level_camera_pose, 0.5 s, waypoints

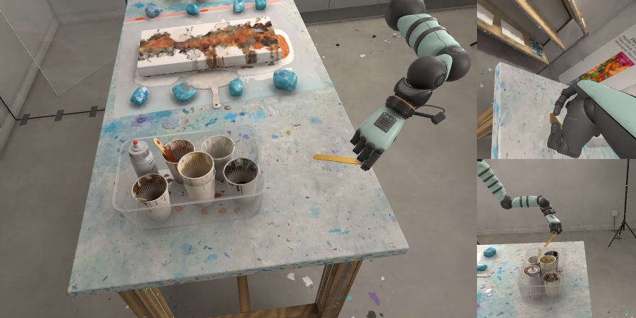R 262 672 567, -29 96 5, -61 -15 -78, 5, tips 15 31 108, 22 58 110, 5 44 65, -12 42 58, -28 39 52. Base. Camera 1637, -4 75 66, 100 6 0
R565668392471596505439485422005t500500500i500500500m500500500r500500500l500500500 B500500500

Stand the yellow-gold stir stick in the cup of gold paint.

R545646386486598486427480434000t501505498i500495497l500499501
